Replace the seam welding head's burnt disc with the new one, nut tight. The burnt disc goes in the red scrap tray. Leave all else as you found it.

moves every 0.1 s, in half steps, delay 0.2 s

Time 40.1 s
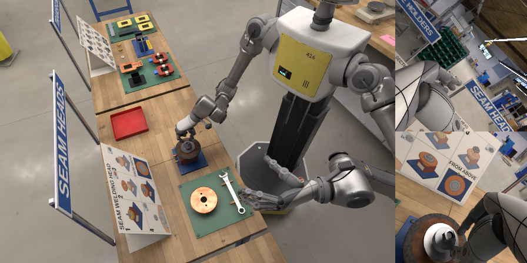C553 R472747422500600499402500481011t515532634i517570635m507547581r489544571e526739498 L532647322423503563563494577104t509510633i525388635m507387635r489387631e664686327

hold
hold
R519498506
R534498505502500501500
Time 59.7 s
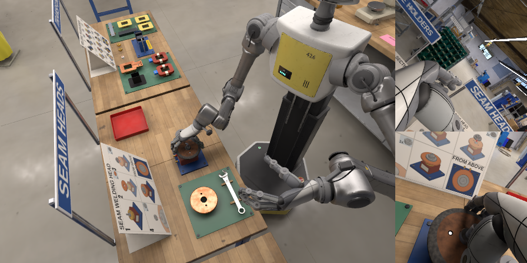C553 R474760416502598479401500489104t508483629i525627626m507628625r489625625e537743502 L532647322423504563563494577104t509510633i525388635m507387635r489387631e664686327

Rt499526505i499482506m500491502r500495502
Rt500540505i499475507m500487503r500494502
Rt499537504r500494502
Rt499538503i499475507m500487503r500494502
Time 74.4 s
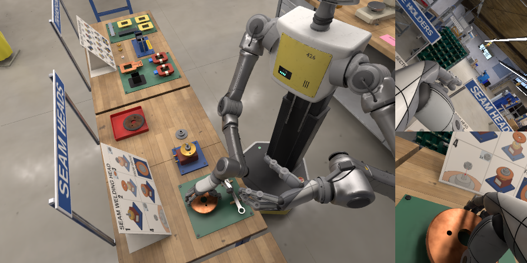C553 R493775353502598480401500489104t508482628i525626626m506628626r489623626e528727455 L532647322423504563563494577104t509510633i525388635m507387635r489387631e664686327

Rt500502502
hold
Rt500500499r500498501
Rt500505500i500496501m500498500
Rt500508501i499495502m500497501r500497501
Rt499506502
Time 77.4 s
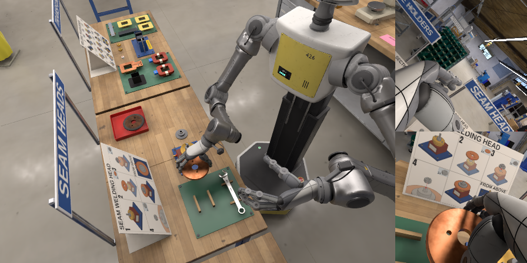C553 R483745386502598479401500489104t508487630i525624627m507626627r489622626e511729482 L532647322423504563563494577104t509510633i525388635m507387635r489387631e665686327

R475488580t498539502e488502565
R477496572t498539502e492502562
R482500564t498539502e493500556
R484500556t498539502e495498550
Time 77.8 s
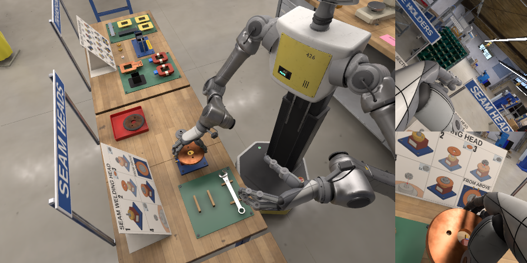C553 R479743401502598479401500489104t508487630i525624627m507626627r489622626e509730494 L532647322423504563563494577104t509510633i525388635m507387635r489387631e665686327

R487500548t498539502e497498542
R491498541t498539502e496498535
R493496533t498539502
R494496527t498539502
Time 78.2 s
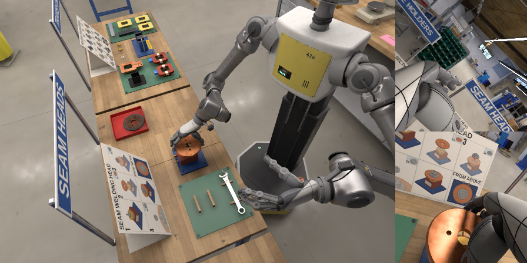C553 R475745412502598479401500489104t508487630i525624627m507626627r489622626e509730507 L532647322423504563563494577104t509510633i525388635m507387635r489387631e665686327

R496494516t498539502
Rt498539502
R502492504502500501500t498539502
R502492504t497539502r502491503
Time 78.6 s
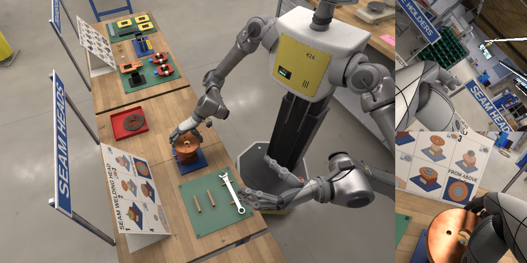C553 R474746415502598479401500489104t508487630i525624627m507626627r489622626e509730510 L531647322423504563563494577104t509510633i525388635m507387635r489387631e665686327

Rt497539502
R500494504t497539502
R500498504t497539502
R501502505498500499500t497539502r501490503
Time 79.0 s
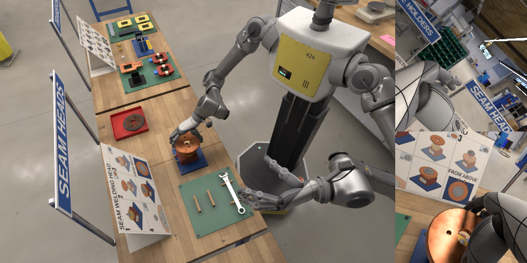C553 R474746416502598480401500489104t508487630i525624627m507626627r489622627e509730510 L532647322423504563563494577104t509510633i525388635m507387635r489387631e665686327

R502504504t497539502
R501504503t497539502
R500502504t497539502
R501504505t497539502
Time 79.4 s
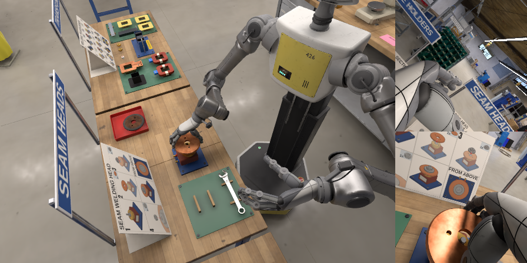C553 R474748416503598479401500489104t508487630i525624627m507626627r489622627e510731511 L531647322423504563563494577104t509510633i525388635m507387635r489387631e665686327

R501504505t497539502
R501504503t497539502
R501502503500498500500t497539502
R502504504t497538502
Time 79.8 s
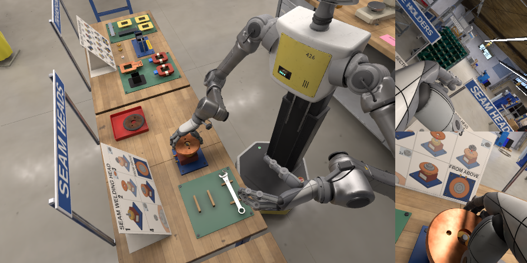C553 R474751416503598479401500489104t508487630i525624627m507626627r489622627e511731512 L532647322423504563563494577104t509510633i525388635m507387635r489387631e665686327

R502504504t497538502
R502504504t497538502
R501502503t496538502
R501502503t496538502
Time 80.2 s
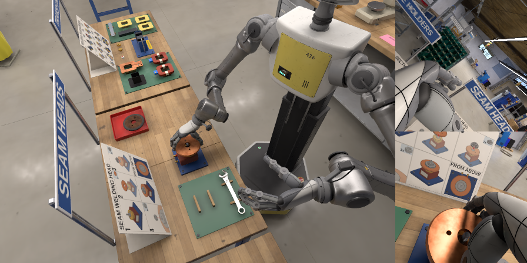C553 R474753416503598479401501488104t508487630i525624627m507626627r489622627e512732513 L531647322423504563563494577104t509510633i525388635m507387635r489387631e665686327

R501502503t496538502
R502504504497500501500t496538502
R502504504t496538502
R501504503t496538502
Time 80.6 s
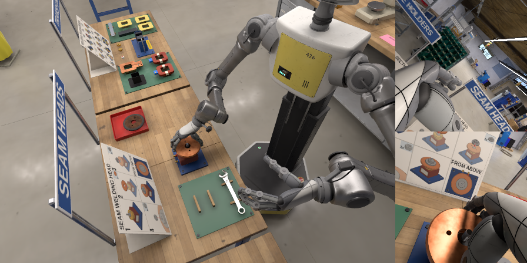C553 R474755416503598479401501488104t508487630i525624627m507626627r489622627e513732514 L531647322423504563563494577104t509510633i525388635m507387635r489387631e665686327

R501502503t496538501e496498500
R501504503t496538501e496498500
R501504503t496538501e498498499
R502504504t496538501e499500497
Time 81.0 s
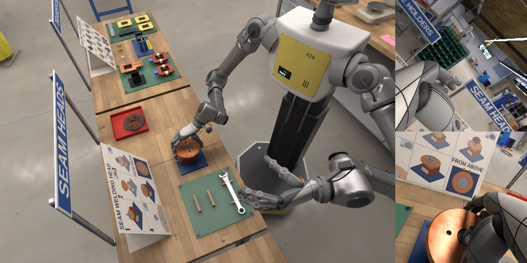C553 R474758416503598478401501488104t508487630i525624627m507626627r489622627e514732515 L531647322423504563563494577104t509510633i525388635m507387635r489387631e665686327

R502502504t496538501r502489503e499500497
R502502504t496537501e499500497
Rt496537502i499476507
Rt495537502
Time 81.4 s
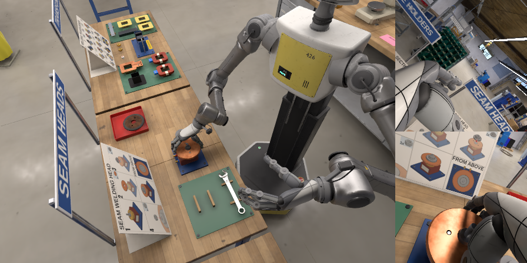C553 R474759416503597478401500488104t509487631i526625627m507627627r489622627e514733515 L532647322423504563563494577104t509510633i525388635m507387635r489387631e665686327

Rt495537502i498475507
Rt495537502
R501506503500500500500t497522503i499485505m499492502r501493502
Rt499504501i500498501m500499500r500499500
R501504503t500500499i500501500m500501500r500501500
Rt500500499i500501499m500501499r500501499
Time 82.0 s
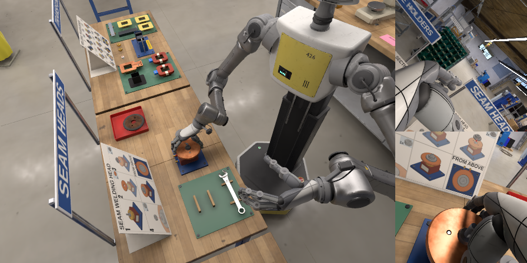C553 R474760416503598478401500488104t508486630i526625627m507627627r489623626e514733515 L532647322423504563563494577104t509510633i525388635m507387635r489387631e664686327

R502494504t500501500m500501499r500501499
R502476504t500501500i500500499r500501499
R501452503t500497499i500504497m500504496r500504497
R500430504t498486495i499508493m500508492r500508493
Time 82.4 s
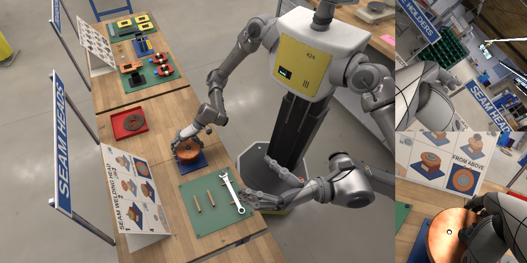C553 R474760416503598478401500488104t508485629i526627626m507629626r489624625e514733515 L532647322423504563563494577104t509510633i525388635m507387635r489387631e664686326

R495424520496500502500t498484492i499509493m499509492r500508492e475484504
R487434555490500506500t499488492i499505496m499505496r500507494e486482552
R479454589483500509500i499501499m499500500e508484599
R477476609480498511500i499498501m500498502r500501500e532482629
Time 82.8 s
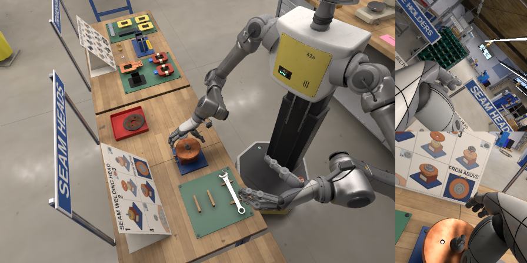C553 R474747417502597477401500488104t507473626i526634620m507636619r489631619e511731514 L532647322423503563563494577104t509510633i525388635m507387635r489387631e664686327

R476490615479498513500i500498502m500497503e550478643
R476498615479500513500e564470642
R475508608479500513500i500499501e576468629
R478526596480500511500e585472606
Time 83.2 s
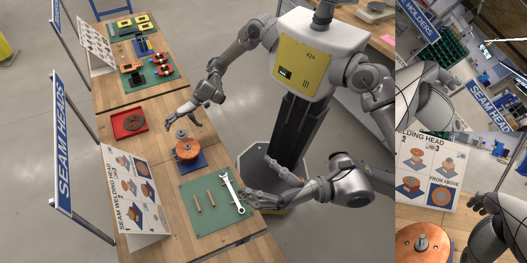C553 R469741437495593464401490488104t507469620i525634620m506636619r489634617e517727540 L532647322423504564563494577104t509510633i525388635m507387635r489387631e665686327

R483544578483500509500
R489558551490500506500
R496564528494502503500
R499558513
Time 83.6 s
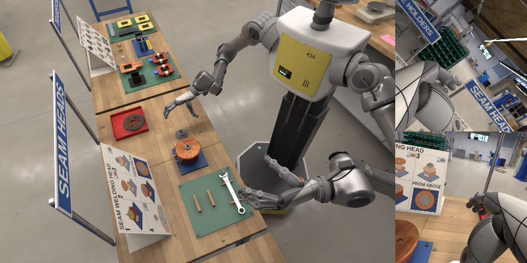C553 R464746458488587452403480490104t507469620i525633621m506634621r489634617e536721564 L532647322423504563563494577104t509510633i525388635m507387635r489387631e664686326

R501546505
R501534503
R502522501
R501510503500500500500
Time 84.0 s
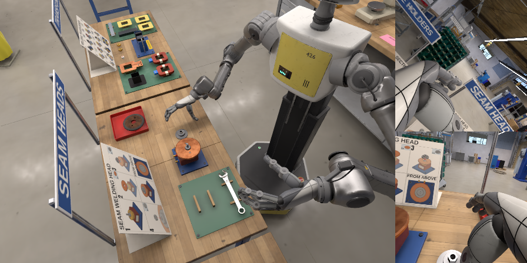C553 R464757460487586450403479491104t507469620i525633621m506634621r489634617e542724562 L531647322423504563563494577104t509510633i525388635m507387635r489387631e664686326

hold
hold
hold
R502498501
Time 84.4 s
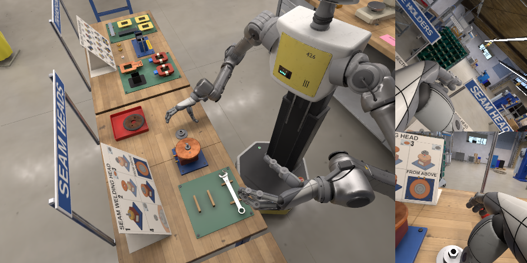C553 R464760460487586450403479491104t507469620i525633621m506634621r489634617e544725562 L532647322423504563563494577104t509510633i525388635m507387635r489387631e664686326

hold
R503498499
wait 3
Rm500499500
Rt500503503i498496504m499486503r499494502
Rt501509508i495489510m498448500r498468507
Rt502517511i493484511m499423477r498423488
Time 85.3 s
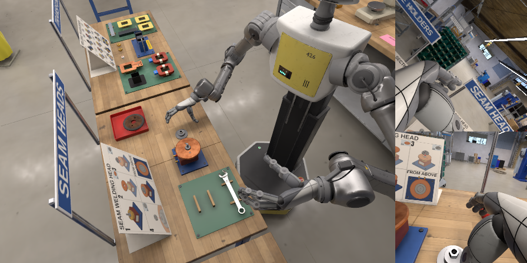C553 R464760460487586450403479491104t507469620i525633621m506633621r489634617e544726561 L532647322423504563563494577104t509510633i525388635m507387635r489387631e664686326

Rt502516509i494482510m501433463r500419460
Rt501513506m501463461r503445452
hold
Rm501497491r501497489
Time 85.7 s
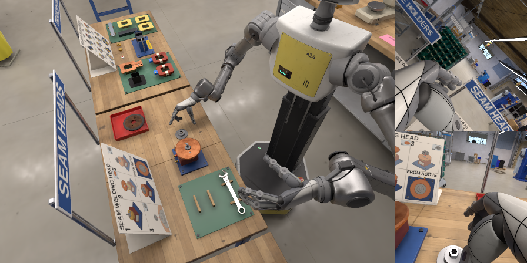C553 R464760460487586450403479491083t508486631i518616633m505554596r488551596e544726561 L532647322423504563563494577104t509510633i525388635m507387635r489387631e664686326

Rm501499497r500500494
R500502500501500498500t500502500i499493501
R497508498503500495500t501506500i499490501m500500499e472492500
R490514497508500491500t501508501i499488501e457488499
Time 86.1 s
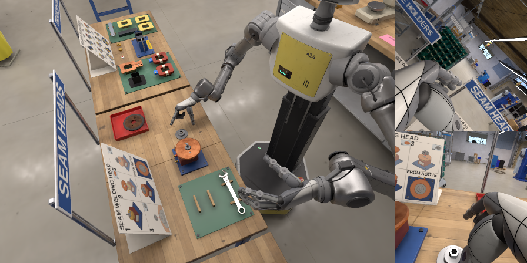C553 R464760460487586450403479491073t509490633i517612634m507547581r489543574e544726561 L532647322423504563563494577104t509510633i525388635m507387635r489387631e664686326

R487520495512500486500t501510500i500489500
R485524494513498485500t501510500i500489500
R487526495512498484500t502511500i501489500
R489526496511500485500t502511500i500490500
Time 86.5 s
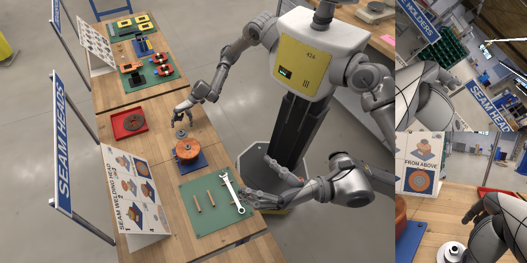C553 R461765458495590456401489489053t511502634i516595635m507547580r489544572e534723560 L531647322423504563563494577104t509510633i525388635m507387635r489387631e664686326

R491530495510500487500t502511500i500495500
R495532497507500492500t500501500
R498530499505500496500t500513499i501486498m500500498r500500498
R500526500t500500501i500498500m500499500r500500499
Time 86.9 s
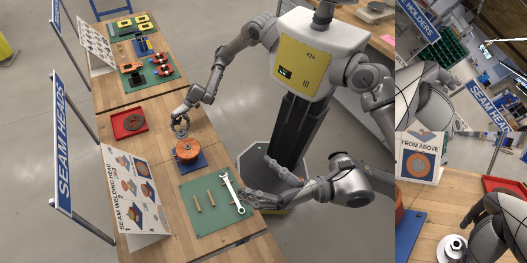C553 R460771458503592462401498489037t512513634i516586636m507547580r489544572e528722558 L532647322423504563563494577104t509510633i525388635m507387635r489387631e664686326

R502520501t500502500m500500501
R502512501t500498500m500500501r500500501
hold
Rt500501500
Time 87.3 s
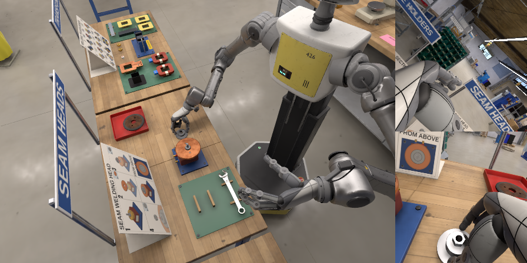C553 R460776457504593463401500489033t513516634i516583635m507547580r489544571e528724555 L532647322423504563563494577104t509510633i525388635m507387635r489387631e664686326

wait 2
Rt500503500i500497500
Rt501505500i500495500
Rt500500499i500495500
Rt500499500i500495500
Ri500495500
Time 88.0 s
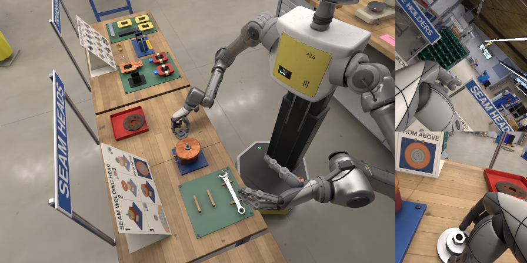C553 R460776457504593463401500489031t513517634i516581636m507547580r489544572e529724555 L532647322423504563563494577104t509510633i525388635m507387635r489387631e664686326

Ri500495500
Ri500494500
Rt500505500i500496499
Rt501513498i501489497m500500498r500500497
Rt502521497i503482495m500500496
Rt502525495i503478493r500500497
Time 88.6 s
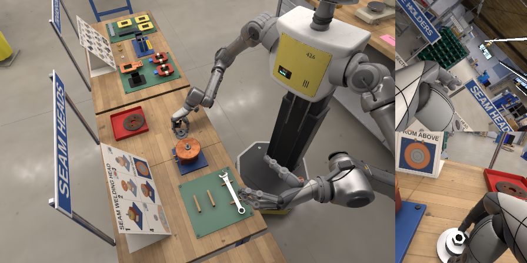C553 R459776457504593463401500489029t513516634i516575636m507547580r489544572e528724555 L532647322423504563563494577104t509510633i525388635m507387635r489387631e664686326

Rt502525495i503477493m500500497r500500497
Rt502526494m500500497r500500497
Rt502526495m500500497r500500497
Rt502526495m500500497r500501497
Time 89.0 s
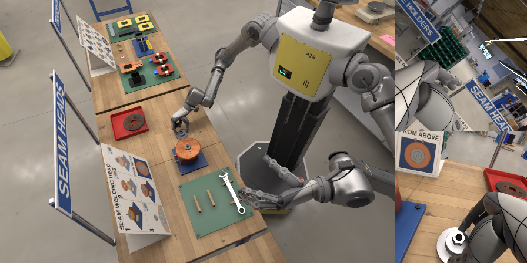C553 R459776457504593463401500489028t513517634i517574635m507547575r489544567e528724555 L532647322423504563563494577104t509510633i525388635m507387635r489387631e664686326

R501496503t502526495m500500497r500501497
R501486503t503526495m500500497r500501497
R502472501t503527495m500500497r500501497
R502452501t503527494m500501497e480482511
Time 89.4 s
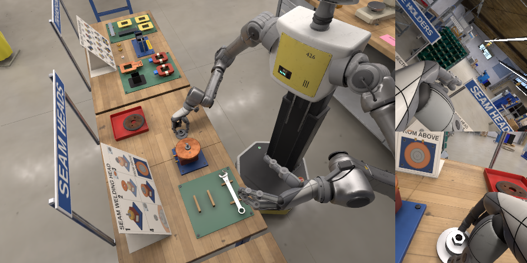C553 R459776458504593463401500489028t513517634i517574635m507547571r489545563e528724556 L531647322423504563563494577104t509510633i525388635m507387635r489387631e664686326

R502434501t503527494r500501498e473474515
R501420503498500499500t503526494m500501498r500501499e469470514
R502414501t503526494e465470512
R503412495t503526494e462470506
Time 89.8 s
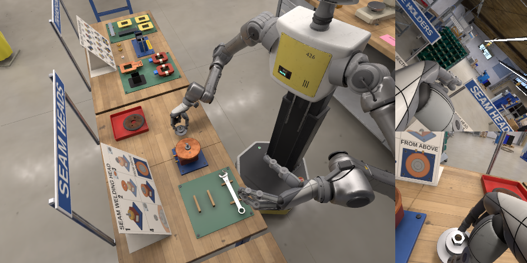C553 R459766458504593463401500489028t513517634i517574635m507548568r489546561e525721558 L531647322423504563563494577104t509510633i525388635m507387635r489387631e664686326

R507412483t502524495i503479494e459476495
R512420467t502524495e457488475
R519436451t502524495e456504456
R524456433t502523495i503477493e460518436
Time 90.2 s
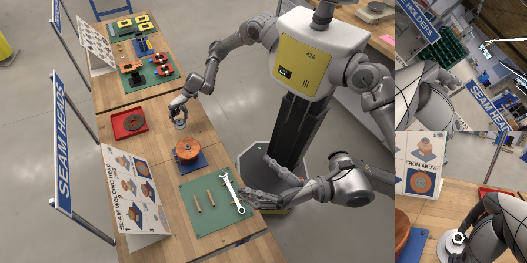C553 R461746454504593462401500489023t514521634i517573635m507548567r489546560e517715558 L531647322423504563563494577104t509510633i525388635m507387635r489387631e664686326

R527474424500500500500t502523495e467528424
R527488424t502523495e475530419
R527494428t502523495e482530423
R526498434t502523495e486526428
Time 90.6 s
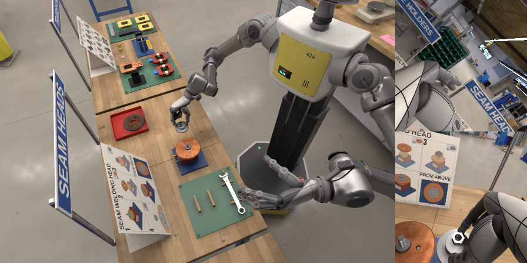C553 R465741441504593462401500489023t514521634i517573635m507548567r489546560e511718548 L531647322423504563563494577104t509510633i525388635m507387635r489387631e664686326

R522498441t502523495e489520434
R520498449t501523495e492516442
R518496457t501523495i503478493e494512450
R515498465t501523495e496510459
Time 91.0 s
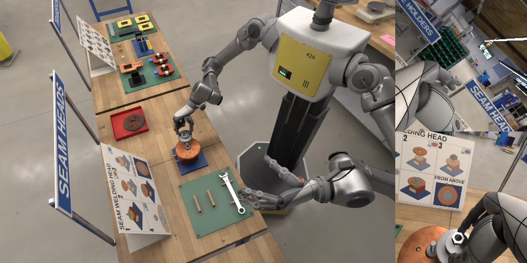C553 R470741426504593463401500489023t514521634i517572635m507548567r489546560e508725530 L532647322423504563563494577104t509510633i525388635m507387635r489387631e664686327

R510496474t501523495e496508466
R509498480t501523495e497506473
R507496488t501523495e497502482
Rt501523495e497500489
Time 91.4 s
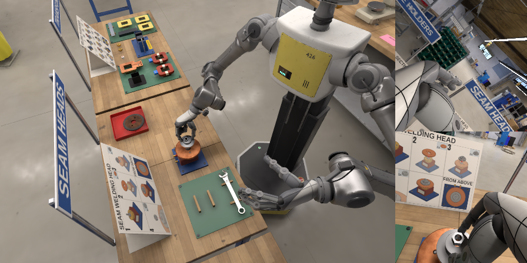C553 R472741419504593463401500489023t514521634i516572635m507548567r489546560e508727523 L532647322423504563563494577104t509510633i525388635m507387635r489387631e664686327

Rt501523495
Rt501523495
Rt501523495
R501498503500502500500t501523495
Rt501523495
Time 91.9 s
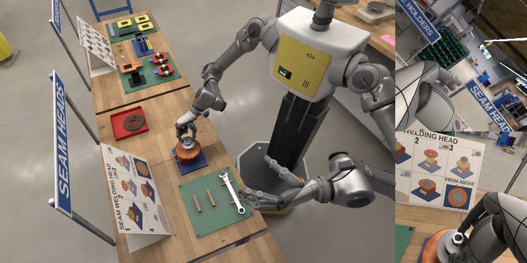C553 R473741418504593463401500489023t514521634i516572635m507548567r489546560e507727522 L532647322423504563563494577104t509510633i525388635m507387635r489387631e664686326

R499500502497500498500t501523495
R495502501495500497500t501523495
R494506503496500495500t501523494
R498508503t501523494
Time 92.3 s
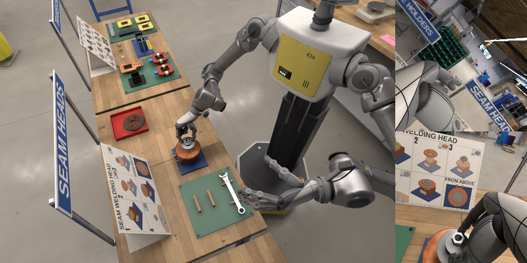C553 R472742418505592461401501489023t514521634i516572635m507548567r489546560e508727522 L532647322423504563563494577104t509510633i525388635m507387635r489387631e664686326

R500508504498500499500t501523495
R502508504t501523495
R501508503498500499500t500523495
R501508503t500523495
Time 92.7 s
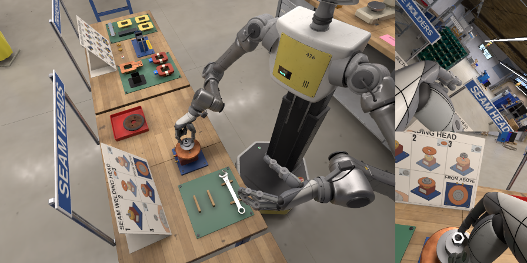C553 R472744418506591460401502490023t514521634i516572635m507548567r489546560e509728524 L532647322423504563563494577104t509510633i525388635m507387635r489387631e664686326

R501508503498500499500t500523495
R501508503t500523494
R501508503t500523494
R501508503t500523494
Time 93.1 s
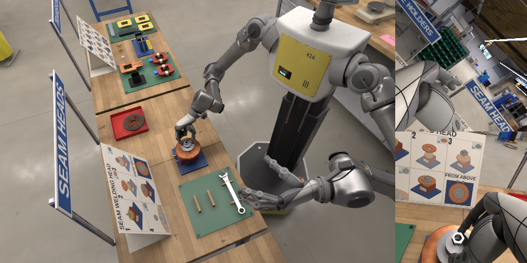C553 R472747418507591459401503490023t514521634i516572635m507548567r489546560e510728524 L532647322423504563563494577104t509510633i525388635m507387635r489387631e664686326

R501508503t500523495
R501508503t500523495
R499508502t500523495e497498501
R499508502t500523495e497498501
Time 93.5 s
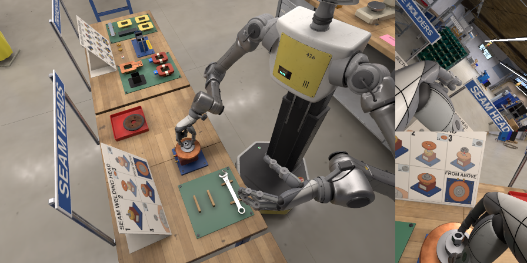C553 R472749418507591459401503489023t514521634i516572635m507548567r489546560e512729525 L532647322423504563563494577104t509510633i525388635m507387635r489387631e664686326

R501506503t500523495e500498500
R501502503t500524494
Rt500524494
Rt500524494
